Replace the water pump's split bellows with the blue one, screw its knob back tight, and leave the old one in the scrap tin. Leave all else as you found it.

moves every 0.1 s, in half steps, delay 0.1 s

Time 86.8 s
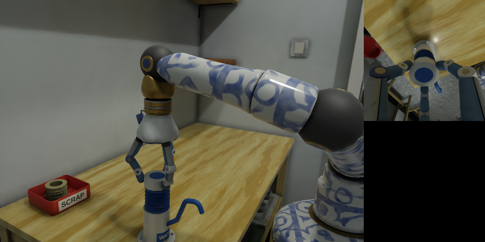C514 R490570390500600500598500482052t500465646i528517646m470517646e560525350

R500496500500522500500
hold
hold
hold
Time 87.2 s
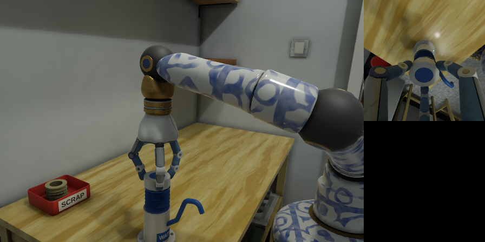C514 R490570390500600500593500464052t500466646i528517646m470518646e560525350

hold
hold
R500494500
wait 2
Rt500511497i486493495m514491495
R500494500500498502500t500499500i499500500m501500500
R500496500500494502500i501500500m499500500
R500496500500484500500t500498500i501500500m499501500
R500498500500450500500t500498500i501500500m499501500
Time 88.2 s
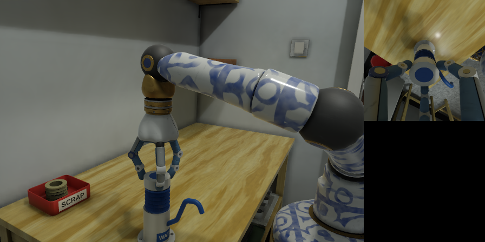C514 R490569390500600500595500468056t500464646i530518646m468518646e560525351

R502500500500416500500t500498500i502501500m498501500
R502500500500400500500t500497500i503501500m497502500
R500500500500396500500
R500500500502394500500i503501500
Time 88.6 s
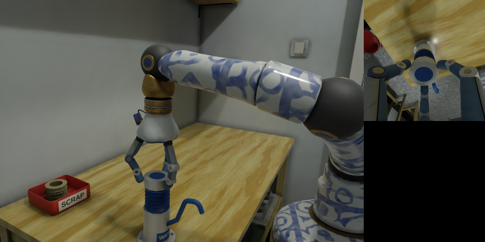C514 R490569390500600499596500529061t500461646i532519646m466520646e562519353

R500500500502394500500t500499500
R500500500500394500500
R502500500500396500500t500499500
R502498500500394500500
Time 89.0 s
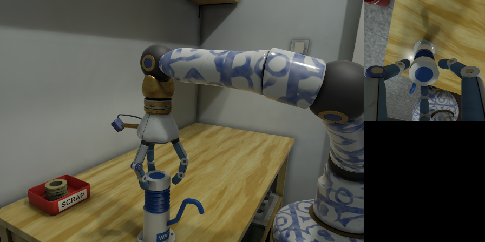C514 R490569390500600500545500589064t500460646i534520646m465521646e565512356

R500498500500394500500i501500500
R500500502500394500500
R500500500500396500500
R500498500500396500500
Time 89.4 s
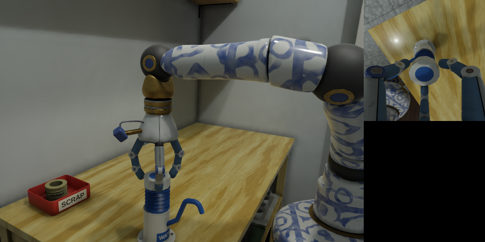C514 R490569390500600500468500595065t500459646i535520646m465521646e567506361

R500498500500394500500
R502500500500394500500
R502500500500396500500
R500500500500396500500
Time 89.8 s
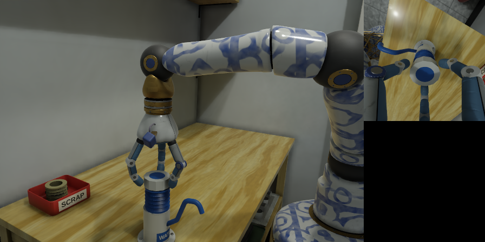C514 R490569390500600500410500543065t500459646i535520646m465521646e569501367

R500500500500396500500
R500498500500396500500
R500498500500394500500
R500500500500394500500e505482532
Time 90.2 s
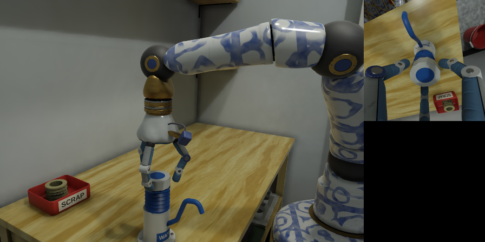C514 R490569390500600500406500465065t500459646i535520646m465521646e570497372

R500500500500396500500
R500498500500394500500e501494513
R500498500500394500500e499502496
R500500500500394500500
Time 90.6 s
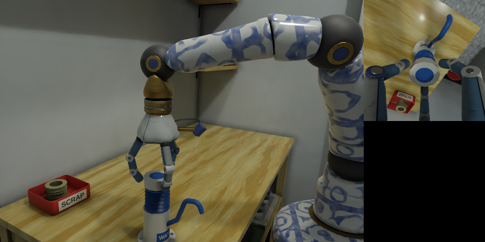C514 R490569390500600500460500409065t500459646i535520646m465521646e570496375

R500500500500396500500e500498502
R501500502500396500500e501502496
R500500498500396500500
R500500500500396500500
